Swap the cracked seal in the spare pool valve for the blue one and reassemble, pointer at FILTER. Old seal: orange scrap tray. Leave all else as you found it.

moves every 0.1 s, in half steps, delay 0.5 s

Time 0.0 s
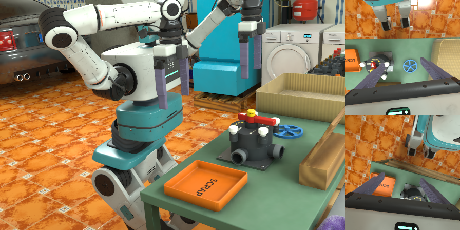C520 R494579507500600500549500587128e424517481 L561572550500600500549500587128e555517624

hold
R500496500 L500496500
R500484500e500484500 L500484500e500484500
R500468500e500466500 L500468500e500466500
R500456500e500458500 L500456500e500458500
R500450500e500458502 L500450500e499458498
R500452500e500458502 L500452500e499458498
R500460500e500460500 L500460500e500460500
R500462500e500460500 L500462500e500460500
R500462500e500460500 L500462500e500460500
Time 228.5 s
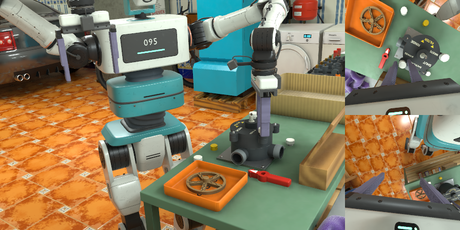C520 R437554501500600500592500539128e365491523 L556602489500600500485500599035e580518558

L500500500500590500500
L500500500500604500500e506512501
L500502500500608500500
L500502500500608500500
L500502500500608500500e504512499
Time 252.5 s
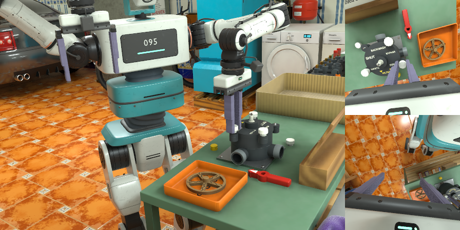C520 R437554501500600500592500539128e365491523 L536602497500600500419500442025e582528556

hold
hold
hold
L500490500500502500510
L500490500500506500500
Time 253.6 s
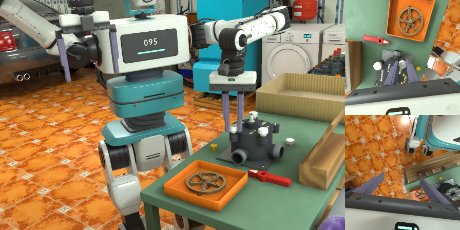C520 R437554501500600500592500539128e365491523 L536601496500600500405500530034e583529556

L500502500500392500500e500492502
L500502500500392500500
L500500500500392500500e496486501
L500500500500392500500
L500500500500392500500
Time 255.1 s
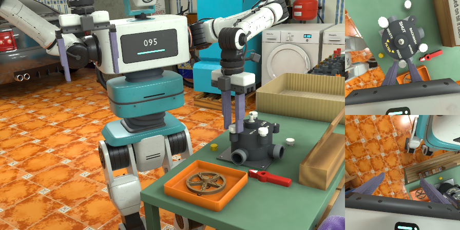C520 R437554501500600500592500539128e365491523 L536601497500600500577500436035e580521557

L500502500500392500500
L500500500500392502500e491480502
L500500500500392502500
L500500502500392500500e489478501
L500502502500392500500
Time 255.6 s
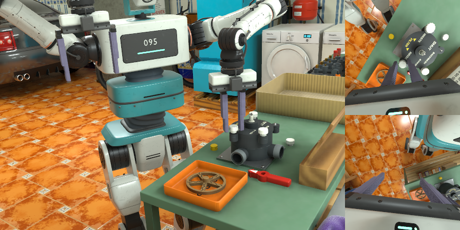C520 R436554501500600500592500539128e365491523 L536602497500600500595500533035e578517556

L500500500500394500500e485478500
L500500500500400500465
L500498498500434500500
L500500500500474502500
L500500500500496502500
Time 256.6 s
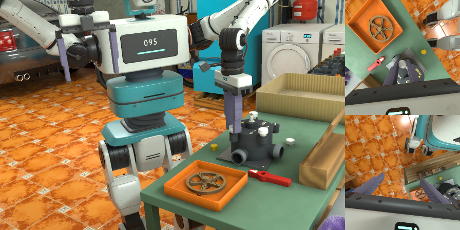C520 R436554501500600500592500539128e365491523 L536602497500600500460500592026e574508557

L500500500500608500500
L500500500500608500500
L500500500498608500500e510516501
L500500500500608500500
L500500500500608500500
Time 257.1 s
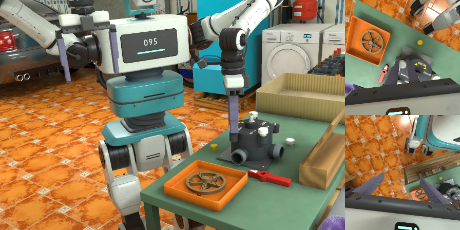C520 R437554501500600500592500539128e365491523 L536602497500600500527500596025e576513557

L500500500500608500500e508514502
L500500500500610500500
L500502500500610500500e506514501
L500500500500608500500
L500500500500608500500
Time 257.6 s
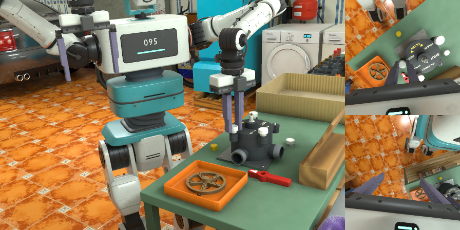C520 R436554501500600500592500539128e365491523 L536602497500600500597500526025e579519556

L500500500500608500500e506510501
L500500500500608500500
L500502500500608500500
L500502500500608500500e504510501
L500502500500610500500
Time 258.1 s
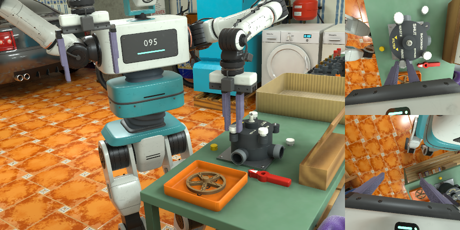C520 R436554501500600500592500539128e365492523 L536602497500600500571500430025e581523556

L500500500500610500500
L500500500500608500500e504510501
L500502500500608500500
L500502500500608500500e504510501
L500502500500608500500
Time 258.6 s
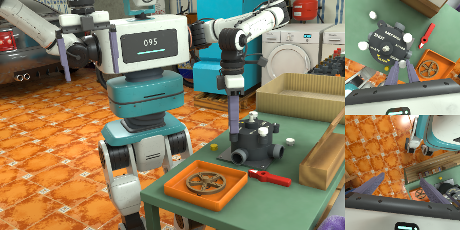C520 R436554501500600500592500539128e365491523 L536602497500600500475500403025e582526556

L500502500500608500500e502508500
L500500500500600500510
L500500500500562500500
L500500500500522500500
hold
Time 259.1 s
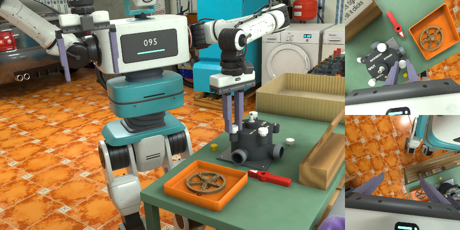C520 R436554501500600500592500539128e365491523 L536602497500600500404500472025e582529556

hold
hold
L500500500500454500500e500490502
L500500500500408500500
L500500500500392500500
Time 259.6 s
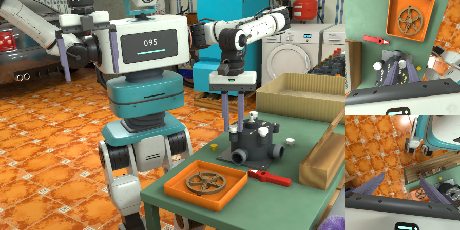C520 R437554501500600500592500539128e365492523 L536602497500600500405500531035e583531556

L500500500500392500500e500492502
L500500500500392500500
L500500500500392500500e498486501
L500500500500390500500
L500500500500392500500e496484501
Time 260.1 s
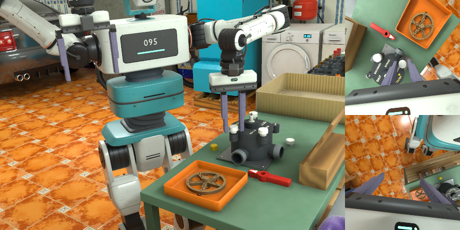C520 R436554501500600500592500539128e365491523 L536602497500600500403500476035e582529556

L500500500500392500500
L500500500500392500500
L500500500500392500500e498488501
L500500500500392500500
L500500500500392500500e496486501
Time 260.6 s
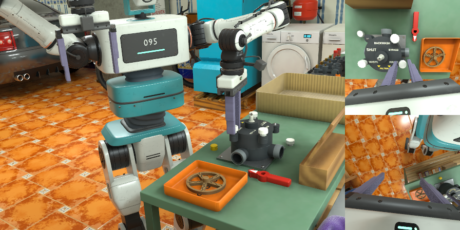C520 R437554501500600500592500539128e365491523 L536602497500600500472500404035e581526556

L500500500500392500500
L500500500500392500500e494484500
L500500500500392500500
L500500500500392500500e493482502
L500500500500390502500
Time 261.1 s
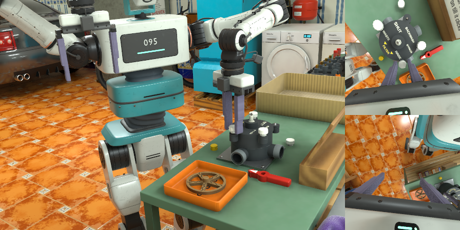C520 R436554501500600500592500539128e365491523 L536602497500600500560500420035e581523556

L500498500500390502500
L500500500500392500500e492480500
L500500500500392500500
L500500500500392500500e489478501
L500500500500392500500
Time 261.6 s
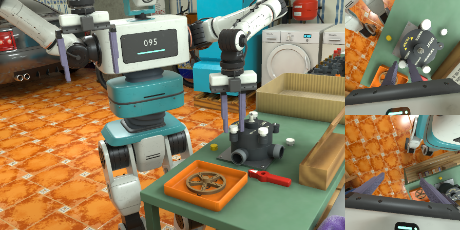C520 R436554501500600500592500539128e365492523 L536602497500600500598500522035e579518557

L500498500500400500465
L500500500500434502500e492486500
L500502500500474502500
L500500500500496500500
L500500500500512500500
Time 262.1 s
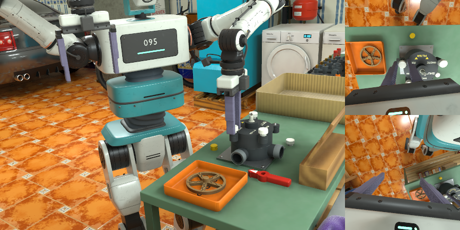C520 R436554501500600500592500539128e365491523 L536602497500600500540500592035e577514557

L500500500500552500500
L500500500500590500500
L500500500500604500500e509518498
L500500500500608500500
L500500500500608500500
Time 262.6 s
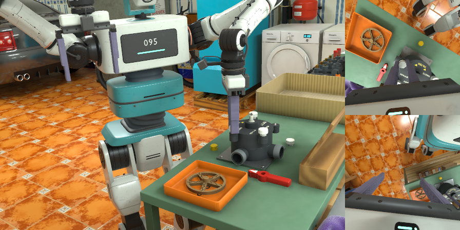C520 R437554501500600500592500539128e365491523 L536602497500600500504500600025e575511557

L500500502500608500500e508516500
L500500502500608500500
L500500502500608500500
L500500502500608500500e506516500
L500500502500608500500
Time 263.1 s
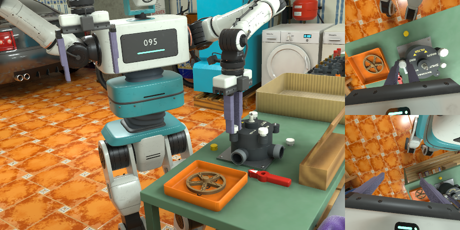C520 R436554501500600500592500539128e365491523 L536602497500600500584500554025e578517557

L502500500500610500500e504510501
L502500500500610500500
L502500500498608500500
L502500500498608500500e506510501
L502500500500608500500
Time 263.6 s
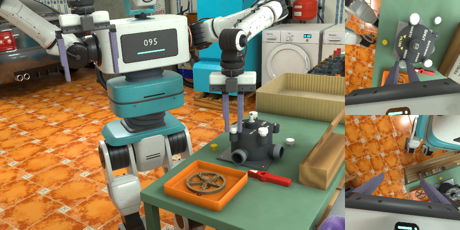C520 R436554501500600500592500539128e365491523 L536602497500600500589500455025e580522556

L502500500498608500500
L502500500498608500500e504510501
L502500500498608500500
L502500500498608500500e502508500
L502500500498608500500
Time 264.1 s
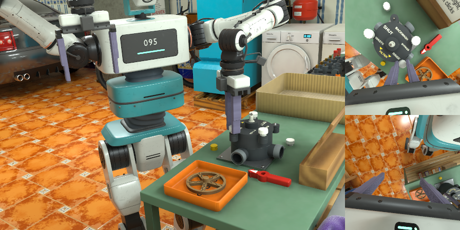C520 R436554501500600500592500539128e365491523 L536602497500600500516500401025e581524556

L502500499500608500500
L502500499500608500500e504510501
L500500498500608500500
L500500498500602500510e502506500
L500500500500564500500
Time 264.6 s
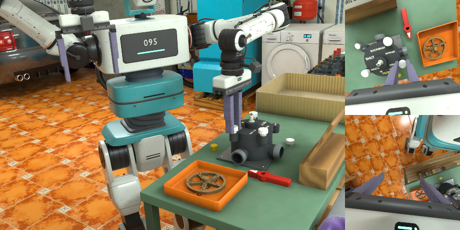C520 R436554501500600500592500539128e365491523 L536602497500600500424500436025e582528556

hold
hold
hold
hold
hold
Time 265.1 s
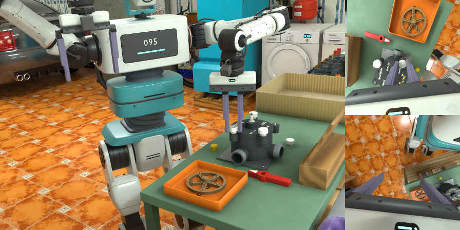C520 R436554501500600500592500539128e365491523 L536602497500600500404500529025e583530556

hold
L500500498500454500500
L500500498500408500500e500490502
L500500500500394500500
L500500502500392500500e499486504
L500502502500392500500
L500500500500392500500
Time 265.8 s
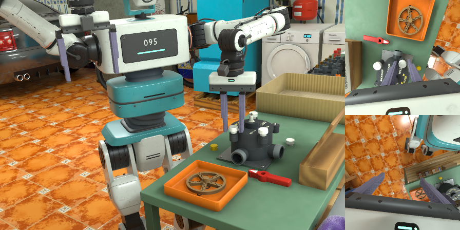C520 R437554501500600500592500539128e365491523 L536602497500600500403500525035e582530556

L500500500500392500500e498488501
L500500500500392500500
L500498500500392500500
L500500500500392500500e498486501
L500500500500392500500
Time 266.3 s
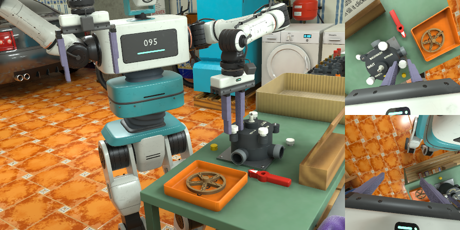C520 R436554501500600500592500539128e365491523 L536603497500600500428500431035e582528556

L500500500500392500500
L500500500500392500500e494484500
L500500500500392500500
L500500500500392500500
L500500500500392500500e494484500
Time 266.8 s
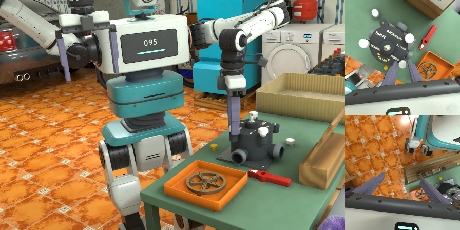C520 R437554501500600500592500539128e365491523 L536603497500600500513500401035e581525556

L500500500500392500500
L499498498500392502500e494484500
L500500500500392502500
L502500500500392500500e492482500
L500500500500392500500
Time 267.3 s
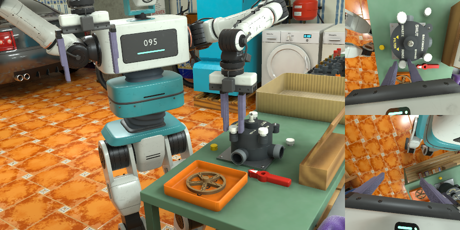C520 R436554501500600500592500539128e365492523 L536603497500600500595500470035e580520556

L498500500500392500500e489478501
L500500500500392500500
L500498500500398500465
L500500500500434502500e492486500
L500500500500474502500
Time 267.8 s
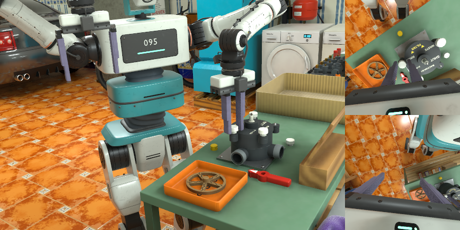C520 R437554501500600500592500539128e365491523 L536603497500600500574500567035e578516557

L500500500500496500500
L500500500500512500500
L500500500500552500500
L500500500500590500500
L500500500500604500500e510518501
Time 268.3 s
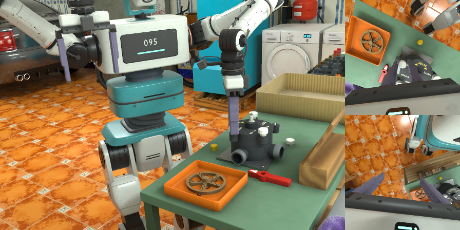C520 R437554501500600500592500539128e365491523 L536602497500600500504500600035e576512557

L500500500500608500500
L500500500500608500500
L500500500498608500500e508516500
L500500500498608500500
L500500500500608500500e506514500
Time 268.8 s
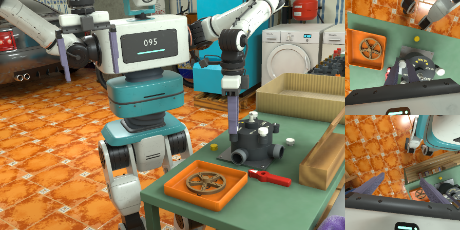C520 R437554501500600500592500539128e365491523 L536602497500600500547500588025e577515556

L500500500500610500500
L500500500500610500500e506512501
L500500500500608500500
L500500500500608500500
L500500500500608500500e504512499
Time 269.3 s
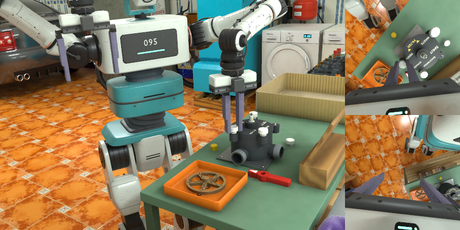C520 R436554501500600500592500539128e365491523 L536602497500600500600500505025e580520556

L502500500500608500500
L502500500500608500500e504510501
L502500500500608500500
L500500500500608500500
L500500500500608500500e504510501
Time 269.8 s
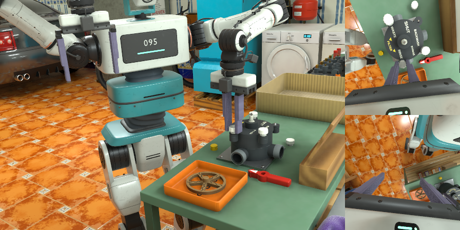C520 R437554501500600500592500539128e365491523 L536603497500600500554500416025e581524556

L500500500500608500500
L502500500500608500500e502506500
L502500500500610500500
L500500500500610500500
L500500500500608500500e502506500
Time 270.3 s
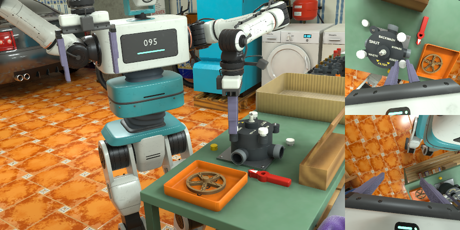C520 R437554501500600500592500539128e365491523 L536603497500600500456500410025e582527556

L500500500498600500510
L500500500500562500500
L500500500500522500500
hold
hold
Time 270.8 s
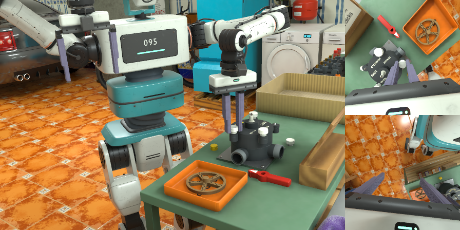C520 R437554501500600500592500539128e365491523 L536603497500600500400500493025e582530556

hold
hold
hold
L500500500500454500500
L500500498500408500500e496488499
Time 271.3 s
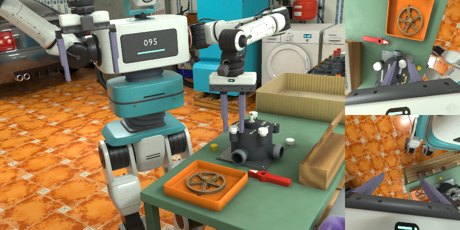C520 R437554501500600500592500539128e365491523 L536603497500600500405500531035e583531556

L500500498500392500500
L500500500500392500500
L500500502500392500500e498486501
L500500500500392500500
L500500500500392500500
L500502500500390500500e498488501
L500500500500390500500
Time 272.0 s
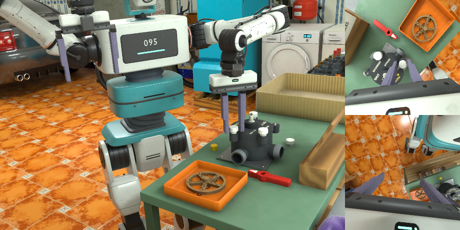C520 R436554501500600500592500539128e365492523 L536603497500600500406500466035e582529556

L500498500500392500500
L500500500500392500500e498488501
L500500500500392500500
L500500500500392500500e496484501
L500500500500392502500
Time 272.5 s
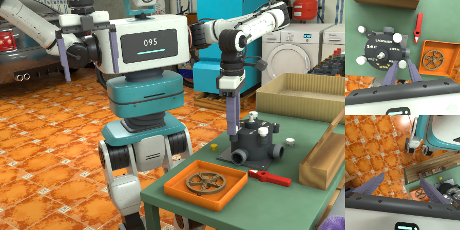C520 R437554501500600500592500539128e365491523 L536603497500600500482500402035e581526556

L500500500500392500500e494484500
L500500500500392500500
L500500500500392500500
L500500500500392502500e493480502
L500500500500392502500
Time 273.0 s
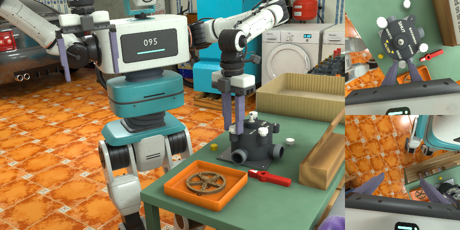C520 R436554501500600500592500539128e365491523 L536603497500600500568500427035e581523556

L500498500500392500500
L500500500502392500500e490484498
L500500500500392500500
L500500500500392500500
L500500502500398502500e489480501
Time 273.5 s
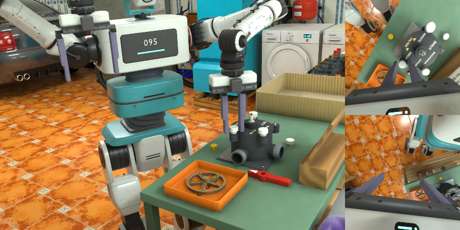C520 R437554501500600500592500539128e365491523 L536603497500600500595500532035e579518557

L500500500500436500500
hold
hold
L500500500500500502465
hold
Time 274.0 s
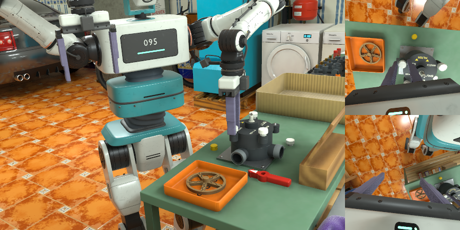C520 R436554501500600500592500539128e365491523 L536603497500600500522500598035e576513557

L500500500
hold
L500500500500508500500
L500500500500546500500
L500500500500588500500
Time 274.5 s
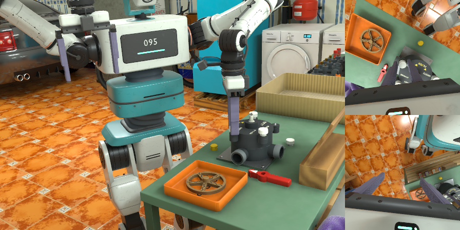C520 R437554501500600500592500539128e365491523 L536603497500600500503500600034e576512557

L500500500498606500500e507516498
L500500500498608500500
L500500500498608500500
L500500500498608500500e506514500
L500500500498608500500
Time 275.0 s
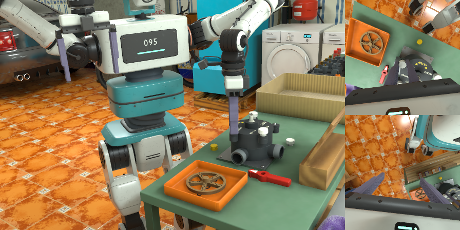C520 R437554501500600500592500539128e365491523 L536603497499600500528500596025e577515557

L500500500498608500500
L500500500500608500500e506514500
L500500500500608500500
L500500500500610500500
L502500500500610500500e504512501
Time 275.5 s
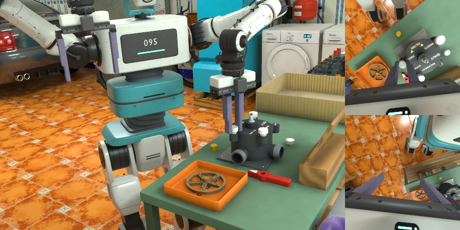C520 R436554501500600500592500539128e365491523 L536603497500600500597500525025e579519556

L502500500500608500500
L502500500500608500500
L502500500500608500500e504508501
L502500500500608500500
L502500500500608500500
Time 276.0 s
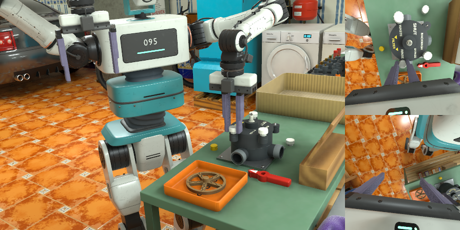C520 R436554501500600500592500539128e365491523 L536603497500600500571500429025e581524556

L502500500500608500500e504510501
L500500498500608500500
L500500498500608500500e502506500
L500500498500608500500
L500500498500608500500
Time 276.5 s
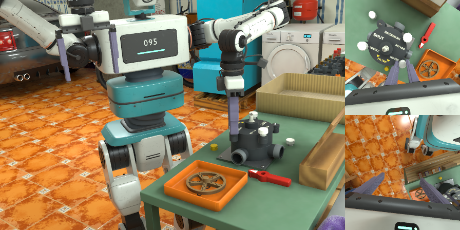C520 R436554501500600500592500539128e365491523 L536603497500600500475500403025e582527556

L500500498500610500500e502506500
L500500498500604500517
L500500500500566500500
hold
hold
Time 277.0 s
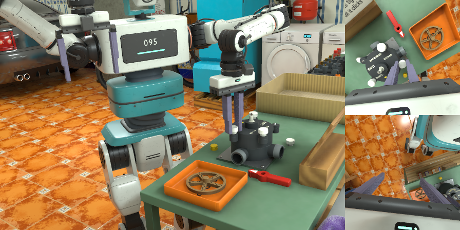C520 R436554501500600500592500539128e365491523 L536603497500600500404500472025e582530556

L500500500
hold
hold
hold
L500478500500484500500
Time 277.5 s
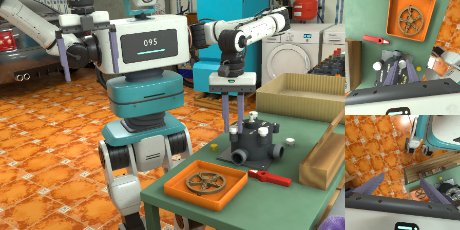C520 R436554501500600500592500539128e365491523 L536603497500600500404500530038e583531556

L502456500500464500500
L513440505500444500500e502466515
L528436513500426500500e510462527
L552450523500414500500e522470545
L572470533500408500500
L585492538500402500500
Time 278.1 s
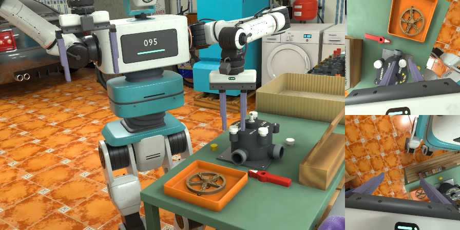C520 R437554501500600500592500539128e365491523 L536600497500600500402500522042e582530556

L591508540500398500500
L591520540500396500500e532510568
L589528539502396500500e527512565
L585540538502396500500e523520557
L580552535500398500500e518524550
